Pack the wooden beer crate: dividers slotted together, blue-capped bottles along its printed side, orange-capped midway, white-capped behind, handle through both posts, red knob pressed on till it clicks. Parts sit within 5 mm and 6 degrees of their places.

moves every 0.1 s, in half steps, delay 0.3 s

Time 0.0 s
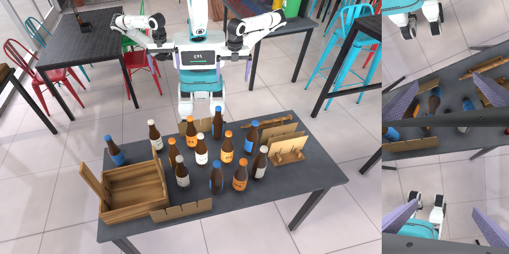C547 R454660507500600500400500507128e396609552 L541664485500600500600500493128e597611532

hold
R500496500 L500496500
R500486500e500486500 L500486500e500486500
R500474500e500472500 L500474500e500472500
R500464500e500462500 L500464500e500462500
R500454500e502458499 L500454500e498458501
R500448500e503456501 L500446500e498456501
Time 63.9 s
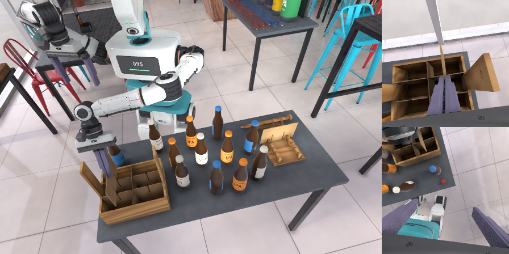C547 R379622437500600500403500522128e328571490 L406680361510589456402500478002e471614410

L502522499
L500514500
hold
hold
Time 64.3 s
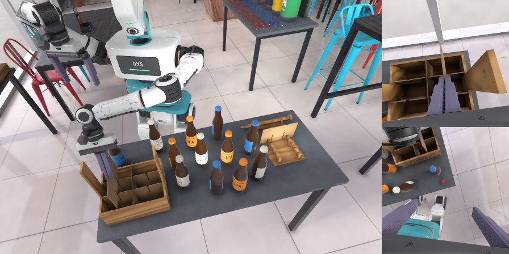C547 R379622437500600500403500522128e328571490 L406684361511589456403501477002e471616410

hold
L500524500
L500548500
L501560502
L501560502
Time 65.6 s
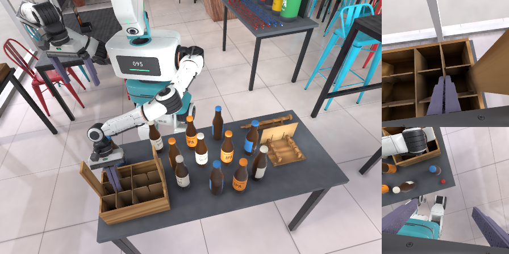C547 R379622437500600500403500522128e328571490 L406708361511589456403501477002e469630410

L500502500500500500518
hold
hold
hold
hold
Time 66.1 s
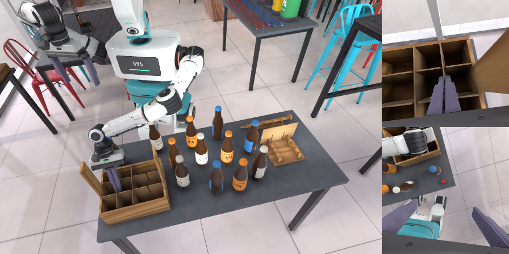C547 R379622437500600500403500522128e328571490 L406709361511589456403500477002e469630410

hold
L500484500
L500458500
L512434496
L534422492
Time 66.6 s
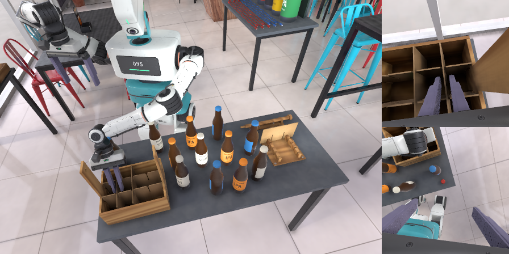C547 R379622437500600500403500522128e328571490 L406709361511589456403501477020e469630410

L555418485e563444491
L569422485
L574426482
L576430482
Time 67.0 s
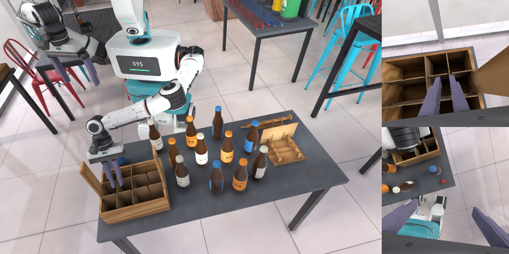C547 R379622437500600500403500522128e328571490 L411694360510589456403500477020e474623408

L574432482
L574430482
L569436485
L560446485
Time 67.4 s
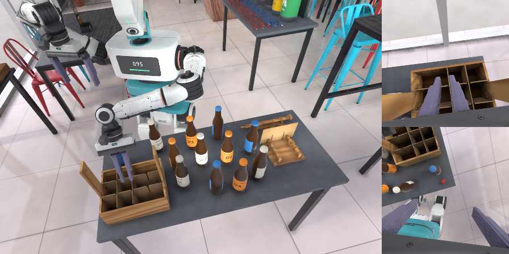C547 R379622437500600500403500522128e328571490 L427678356510589456403500477020e490613407

L546458488
L534468492
L521482496
L508492498
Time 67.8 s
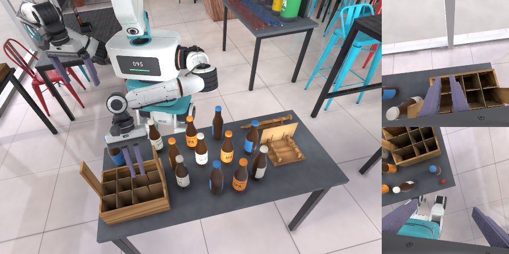C547 R379622437500600500403500522128e328571490 L441665353510589456403500478020e503607409

hold
hold
hold
B500500505
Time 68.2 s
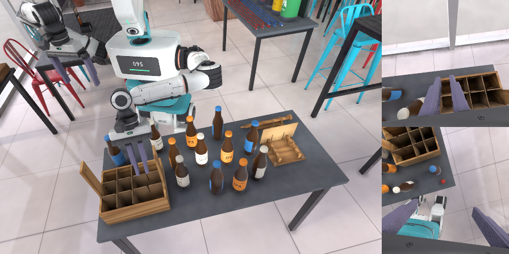C547 R379622437500600500403500522128e328571490 L445661352510589456403500477020e507605410

B500500519
R502500499 L502500499 B500500537
B500500551
L504500500 B500500557
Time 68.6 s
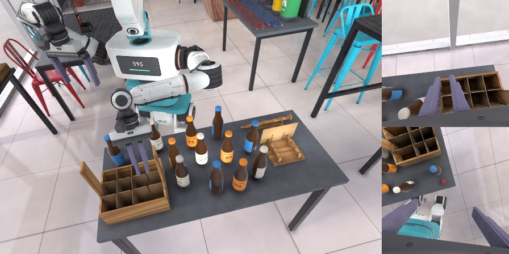C547 R380622436500600500402500521128e328571490 L446661352511589456403501476020e507605411

B500500553
R500500500 B500500542
B500500525
L497500499
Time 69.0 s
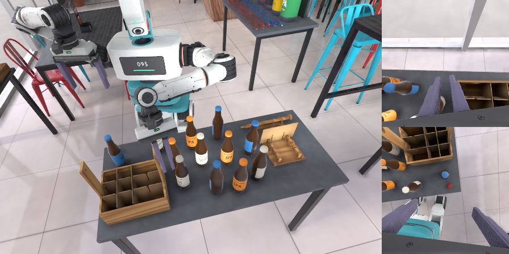C547 R392622428500600500400500506128e332571474 L471661355518589459408500461020e521605421

R496500502 L496500500
hold
hold
hold
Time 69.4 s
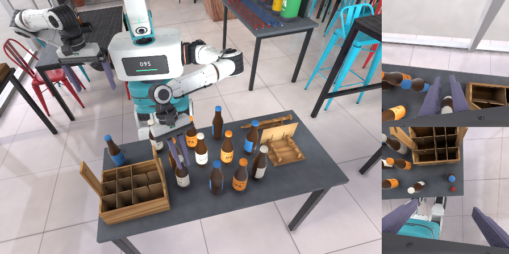C547 R397622425500600500400500500128e336571465 L481661357520589460410500456020e528605429

hold
hold
L522502516501492502500
L547504535503484505500
L567506549504478507500
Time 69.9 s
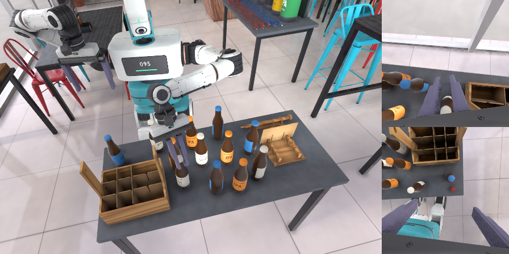C547 R397622426500600500400500500128e335571466 L480661357520589460410500456020e527605428

L576508558505472509500
L581508562505470509500
L584508563505470506500
L584508563505470506500
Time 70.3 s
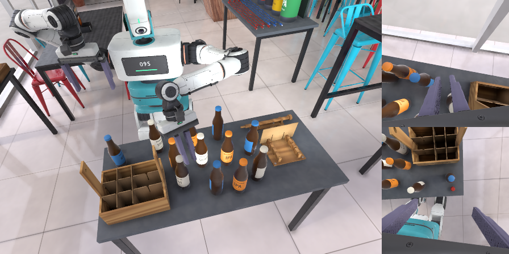C547 R397622426500600500400500500128e335571466 L489662364521590463415498447020e536606432

L584508563505470506500
L584508563506468504500
L584508563506468504500e550512560
L584510563505470504500e549514565
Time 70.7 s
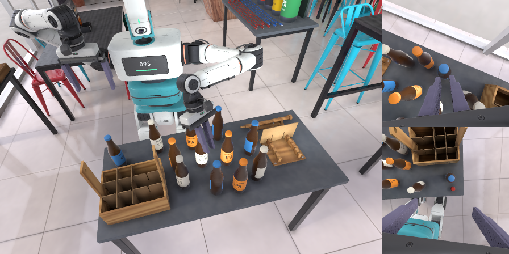C547 R397622425500600500400500500128e335571466 L507664378523593471430495429020e551608443

L584508563505470504500e544518565
L584508563505468502500
L584508563505468502500
L583508561504468500500
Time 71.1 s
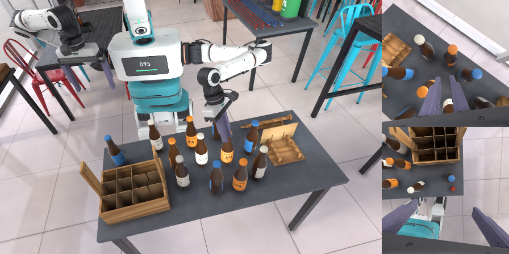C547 R397622425500600500400500500128e335571466 L526666391525594479448495415020e563612457

L583506561504468500500
L582508564504470500500
L582510564502470499500
L583516561504470498500
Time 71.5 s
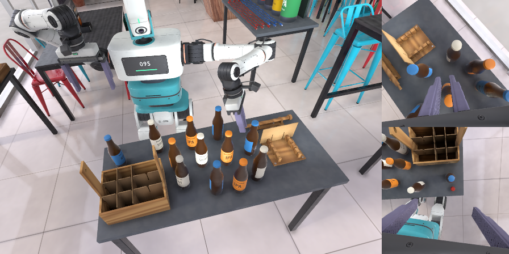C547 R397622425500600500400500500128e335571466 L544667405527595488470496405020e571617471

L579524558504470498500
L573542555504472498500
L563560549503476496500
L555574542503480496500
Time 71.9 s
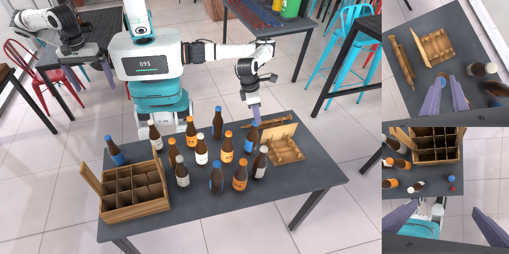C547 R397622426500600500400500500128e335571466 L562670419529596496493498400020e575624486

L547578535501482497500e497522542
L536570527499486498500e497520533
L526558520499490498500
L515544512
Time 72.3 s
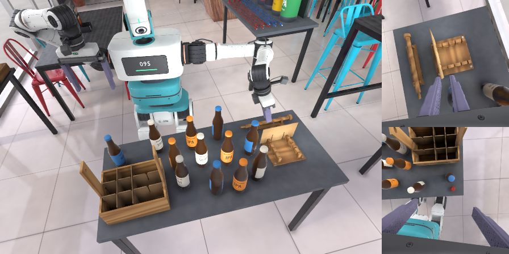C547 R397622426500600500400500500128e335571466 L577682429530595504512500401020e576630499

L505534504
L500518500
hold
hold
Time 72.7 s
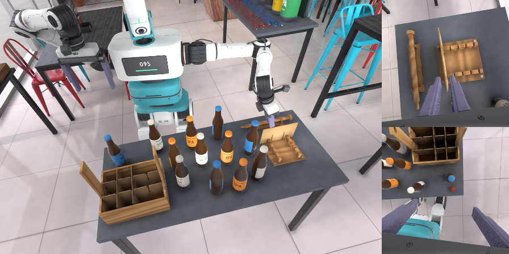C547 R397622426500600500400500500128e335571466 L583696434530595506520500402020e575633504

L500516500
L500532500
L500538500
L500536500
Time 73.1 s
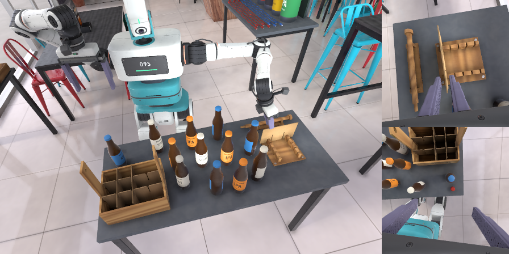C547 R397622426500600500400500500128e335571466 L583698434531595506520500402020e575633504

L498532501
L498526501
L500514500
hold
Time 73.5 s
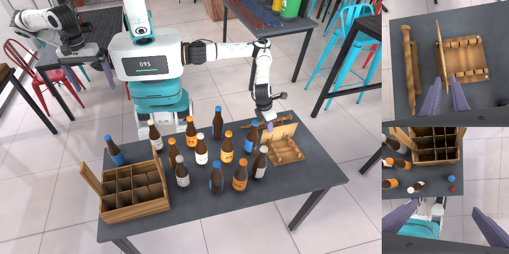C547 R397622426500600500400500500128e335571466 L583705434531595506520500402020e576632503

L500500500
hold
L500500500500500500480
hold
hold
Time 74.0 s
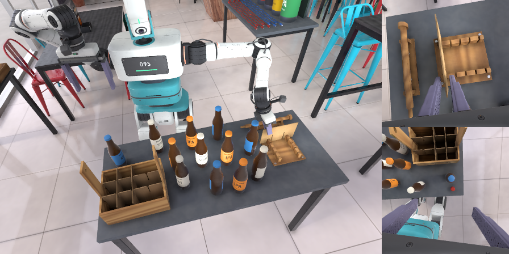C547 R397622425500600500400500500128e335571466 L583709434531595506520500402020e576632503

hold
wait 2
L499496498
L499470498
L498442496
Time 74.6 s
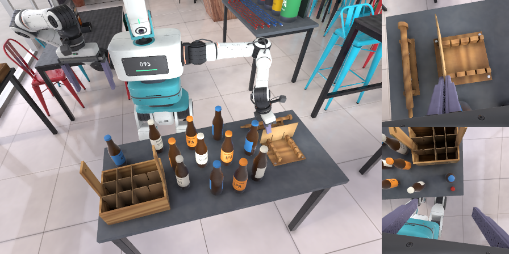C547 R397622425500600500400500500128e335571466 L583709434531595506520500402002e576632503

L496418488499502498500
L494402476498504496500
L492398466498506496500
L491402455498506496500
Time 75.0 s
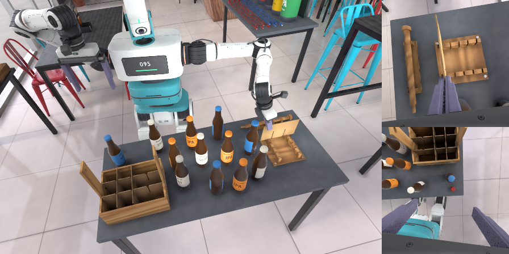C547 R397622426500600500400500500128e335571466 L582700434530595506520500402002e576632503

L485412440496508497500
L480418429494512496500
L476424422492514493500e492466435
L473430417492514493500e488460432
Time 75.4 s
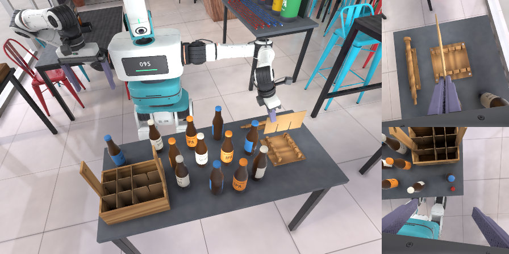C547 R397622426500600500400500500128e335571466 L580678425533594502515497401002e576630497

L471432416490514494500e484456438
L469434417488516495500e481460440
L465436414488518495500e477462442
L461446410488520495500
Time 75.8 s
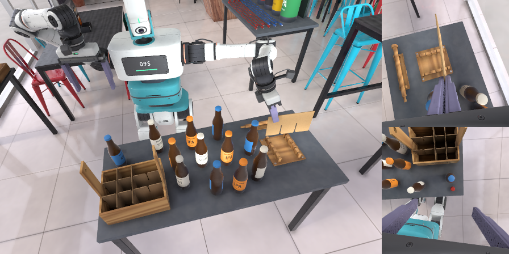C547 R397622426500600500400500500128e335571466 L575662408536593494505492400002e574622482

L455458406488522495500
L448472403487522496500
L442480404486524494500
L437482407487526496500
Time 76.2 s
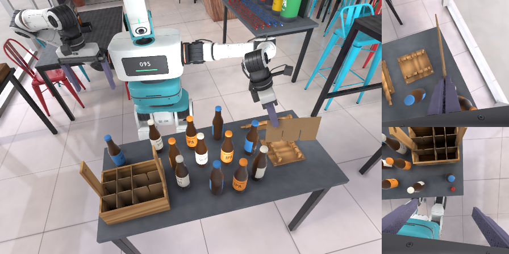C547 R397622426500600500400500500128e335571466 L567649389538591481491484402002e569613469

L431482412487528496500
L424482417487530496500
L417482425489530496500e464482460
L410482434492530497500e460480462
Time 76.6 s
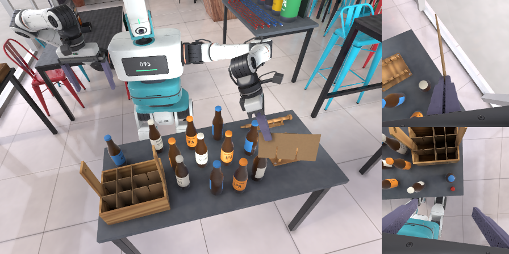C547 R397622425500600500400500500128e335571466 L553644368536587467472476407002e562609456

L402480444494530496500
L399480455496530497500
L394482469499532498500
L392482481501532497500
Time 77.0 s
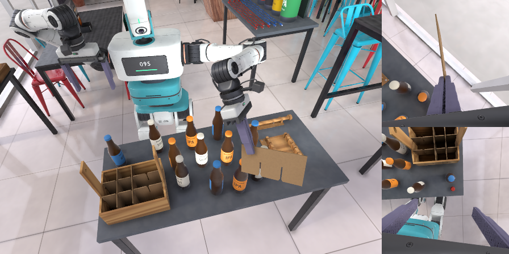C547 R397622425500600500400500500128e335571466 L534640352530584454451471417002e553605447

L390482495504530498500
L388482505508528498500
L391484515508526498500
L394484525510526497500
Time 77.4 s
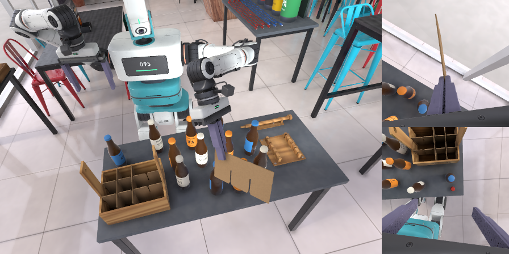C547 R397622425500600500400500500128e335571466 L511636346520583448433473431002e543602439

L394486534512526496500e450474485
L397486539512524496500
L400488546512522496500
L402490550513522495500
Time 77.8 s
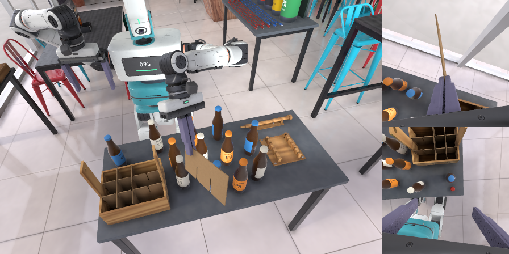C547 R397622425500600500400500500128e335571466 L487632351511586451420479445002e532599434

L405496555513522495500
L406502559513520495500
L413520558512518494500
L419542557512516494500
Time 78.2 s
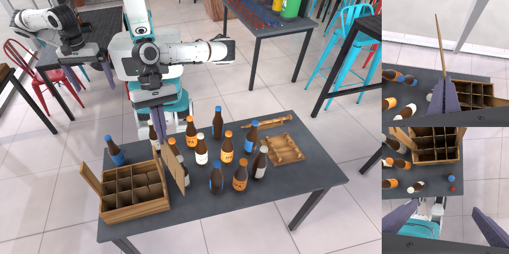C547 R397622426500600500400500500128e335571466 L465630361507590458410487458002e520593431

L433566550511514495500
L448584540507512496500
L460596532505510497500
L465600529505506497500
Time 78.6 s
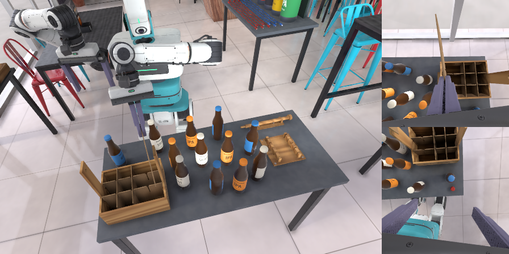C547 R397622426500600500400500500128e335571466 L446637374506594465405495469002e509593428

L469600527505506497500
L472598525504506498500
L480586517502504499500
L488572511502504499500
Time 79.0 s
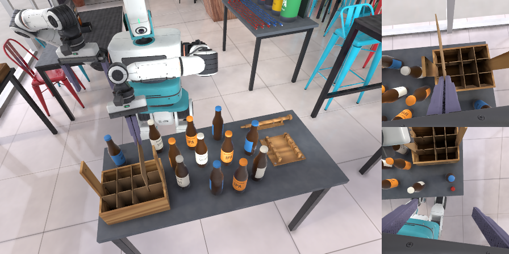C547 R397622425500600500400500500128e335571466 L437658381507595469403499475002e505600424

L494556505502502499500
L498540501
L500520500
hold
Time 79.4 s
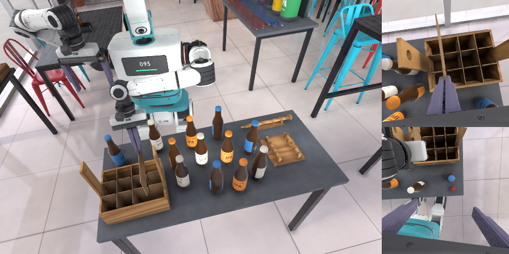C547 R397622425500600500400500500128e335571466 L433676385507595470402500478002e502609422

L501500502
hold
L500500500
L499500498
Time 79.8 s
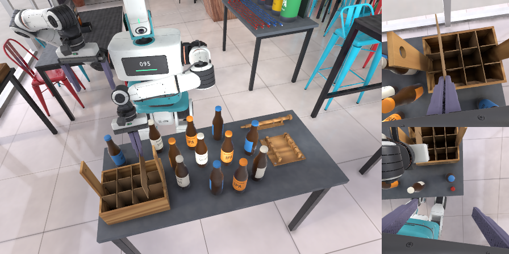C547 R397622426500600500400500500128e335571466 L433679385507595470402500478002e502611421

L499504498500498500500
L499512498
L499520498
L500522500
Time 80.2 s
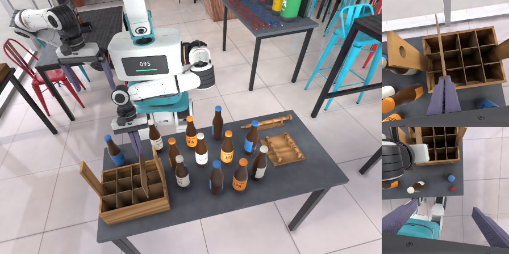C547 R397622426500600500400500500128e335571466 L433680385507595470402500478002e502611421

L500520500
L500512500
hold
hold
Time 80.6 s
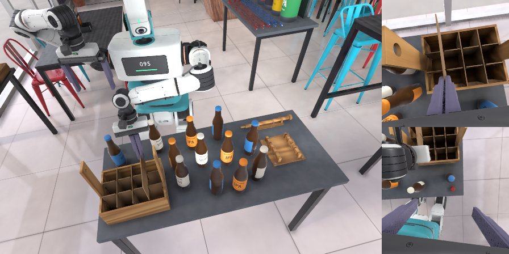C547 R397622425500600500400500500128e335571466 L433684384507595470403500477002e501613420

L502492499
L501478497
L499478498
L500492500
L500506500
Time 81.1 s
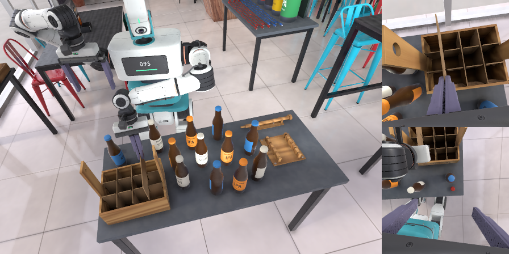C547 R397622426500600500400500500128e335571466 L433683384507595470403500477002e502613420

L500516500
L500520500
L500518500
L500512500
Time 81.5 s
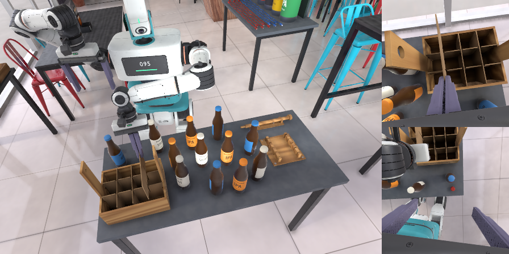C547 R397622426500600500400500500128e335571466 L433681384507595470403500477002e502612421

hold
L500500500
hold
L500504500
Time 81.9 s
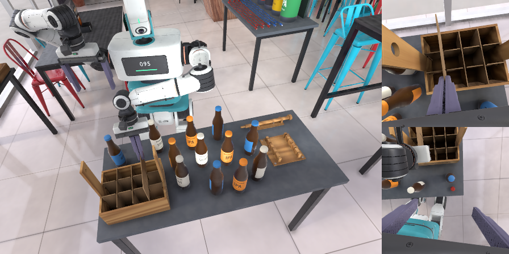C547 R397622425500600500400500500128e335571466 L433685384507595470403500477002e501614420

L500524500
L501546502
L501558502e498522496
L500560500
L498560501
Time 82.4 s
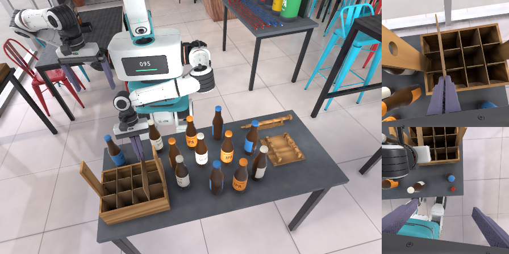C547 R397622426500600500400500500128e335571466 L433687384507595470403501477002e501615420

L501560502
L501554502
L499544503
L501524502
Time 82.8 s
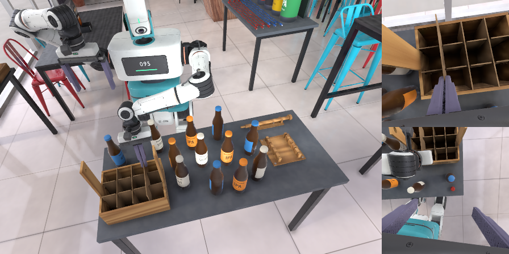C547 R397622426500600500400500500128e335571466 L433700384507595470403501477002e500621419

hold
L500502500
hold
R500500500500500500460 L500502500500500500540
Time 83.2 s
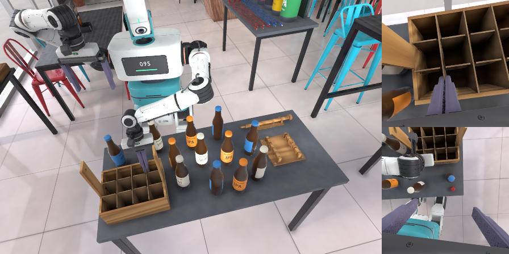C547 R397622426500600500400500500128e335571466 L433709385508595470403500477002e500626419

R500500500500500500460 L500502500500500500540
R500500500500500500460 L500502500500500500540
L500500500500500500538
R500500500500500500460
R500500500500500500460
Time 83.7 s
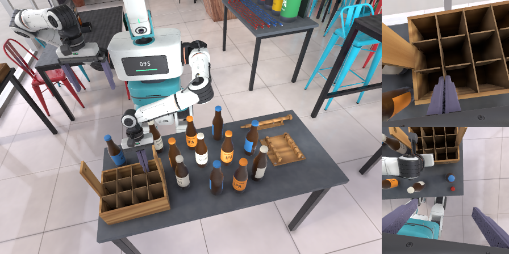C547 R397622426500600500400500500128e335571466 L433709385507595470403500477010e500626419

R500500500500500500471
hold
R499502498500502500500 L501496497
R499512494500514496500 L502472499
